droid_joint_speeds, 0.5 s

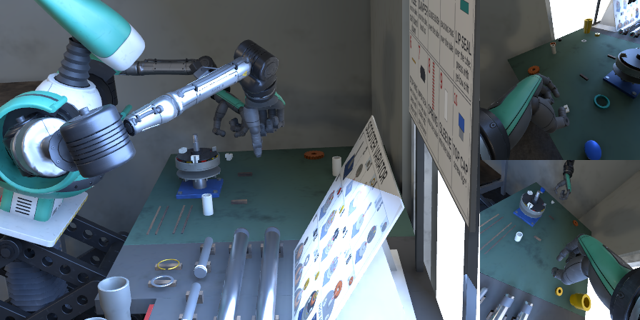R joints 131 53 -93 98 130 -74 -44, 522 -122 173, 0 -1 -100, 1 100 -1, 8, tips 15 30 124, 15 63 126, 7 44 74, -10 40 66, -22 39 60. L joints 112 112 -93 122 125 -57 -11, 415 332 55, -17 -47 -87, -94 35 -1, 13, tips 18 -27 107, 17 -67 108, 6 -44 74, -10 -40 66, -21 -39 59. Torso joints 94. Base. Camera 623 -1530 626, -9 94 -32, 99 7 -7

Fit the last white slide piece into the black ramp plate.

[0.00, 0.00, 0.00, 0.00, 0.00, 0.00, 0.00, 0.92, 0.000, 0.000, 0.000, 0.000, 0.000, 0.000, 0.000, 0.000, 0.000, 0.000, 0.000, 0.000, 0.000, 0.000, 0.000, -0.05, 0.00, -0.08, 0.03, -0.02, 0.10, -0.06, 0.86, 0.000, 0.000, 0.000, 0.000, 0.000, 0.000, 0.000, 0.000, 0.000, 0.000, 0.000, 0.000, 0.000, 0.000, 0.000, 0.000, 0.000, 0.000, 0.000]
